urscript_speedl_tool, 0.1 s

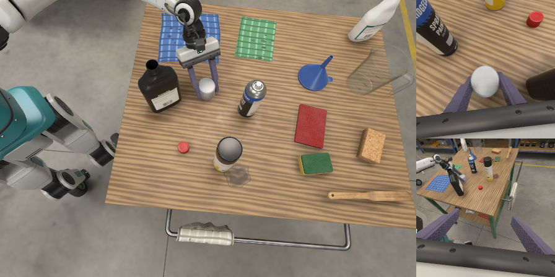R -491 346 -61, 68 66 31, 19 24 -95, 128. L 16 684 381, 22 86 -46, -90 0 -43, 59. Camera 1566, 3 96 28, 100 -3 0

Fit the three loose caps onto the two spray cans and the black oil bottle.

speedl(in_tool([0.000, 0.000, 0.000, 0.00, 0.00, 0.00]), a=5) # right
rq_move(0) # right
speedl(in_tool([0.079, -0.024, -0.093, 0.11, -0.08, -0.14]), a=5) # left
rq_move(149) # left
